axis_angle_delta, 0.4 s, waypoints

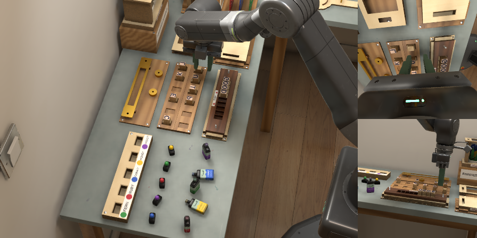R 623 -256 57, 0 0 -100, -99 -14 0, 30. Camera 250 849 1432, 22 -53 -82, -93 -36 -2

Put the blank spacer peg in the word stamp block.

position: 2.1 -1.4 -1.7; rotation: 0.55 -0.83 0.12 0.3
